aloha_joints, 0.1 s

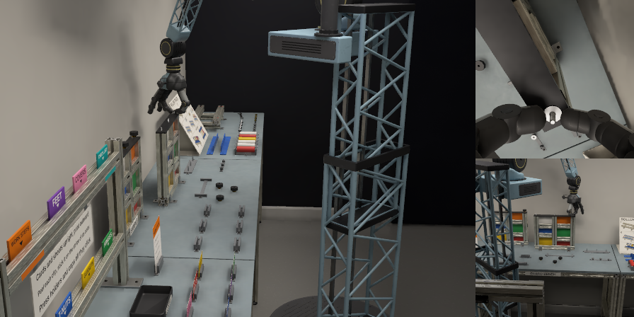R joints -20 64 -6 89 11 27 -6, 756 197 1082, 2 1 -100, 97 23 2, 13, tips 0 -21 158, 30 104 172, 0 16 160, -30 104 172. Torso joints 925. Base. Camera -1246 1717 1621, 70 -66 -28, -69 -73 1
[-0.346, 1.114, -0.100, 1.553, 0.200, 0.463, -0.110, 0.09, 0.000, -0.021, 0.158, 0.030, 0.104, 0.172, 0.000, 0.016, 0.160, -0.030, 0.104, 0.172, 0.925, 0.000, 0.000, 0.000]

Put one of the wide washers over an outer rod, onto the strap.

[-0.346, 1.114, -0.100, 1.553, 0.200, 0.463, -0.110, 0.12, 0.000, -0.025, 0.158, 0.030, 0.104, 0.172, 0.000, 0.017, 0.160, -0.030, 0.103, 0.172, 0.925, 0.000, 0.000, 0.000]
